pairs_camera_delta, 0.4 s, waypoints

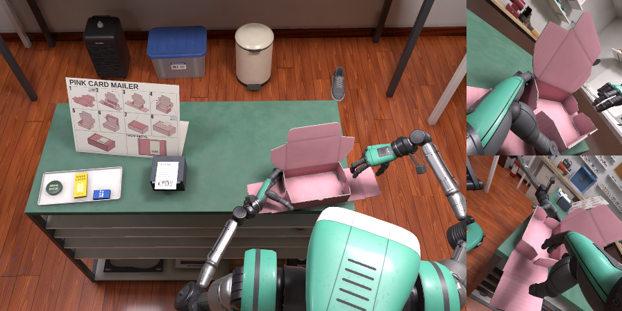R 467 62 1500, -14 54 83, -99 -1 -16, 73, tips 15 3 125, 24 91 126, 6 91 126, -10 40 66, -22 39 59. L 209 116 1538, 99 2 12, 5 86 -52, 96, tips 14 33 110, 22 -124 112, 4 -125 112, -12 -121 113, -28 -117 93. Base. Camera 2237, -2 -55 -83

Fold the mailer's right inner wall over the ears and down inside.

R: position x=+72 y=+16 z=+26 rotation rx=+0.9 ry=-6.5 rz=+16.4 grip=+23 thumb thumb_x=+0 thumb_y=-15 thumb_z=-1 index index_x=+0 index_y=+15 index_z=-1 middle middle_x=+0 middle_y=+15 middle_z=+0 ring ring_x=+0 ring_y=+0 ring_z=+0 little little_x=+1 little_y=+0 little_z=-1 | L: position x=+2 y=+3 z=+4 rotation rx=-0.7 ry=+1.1 rz=-0.6 thumb thumb_x=-1 thumb_y=-2 thumb_z=+1 index index_x=+0 index_y=+4 index_z=+3 middle middle_x=+0 middle_y=-1 middle_z=+0 ring ring_x=+0 ring_y=+0 ring_z=-1 little little_x=-1 little_y=-1 little_z=+0 | base forward=+0 left=+1 turn_left=+0.0
